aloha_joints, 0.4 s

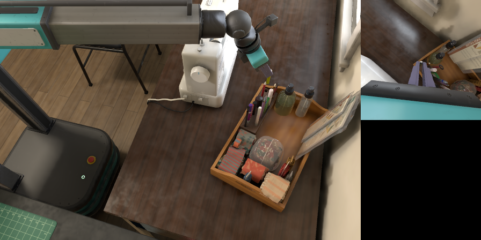R joints -17 84 363 6 -59 163, 991 323 162, 38 22 -90, 53 -85 2, 10. Torso joints 701. Camera 982 -363 981, -23 46 -86, 95 29 -10
[-0.305, 1.471, 0.363, 0.113, -1.024, 2.845, 0.08, 0.701]

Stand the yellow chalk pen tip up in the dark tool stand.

[-0.305, 1.439, 0.366, 0.111, -0.987, 2.896, 0.00, 0.701]
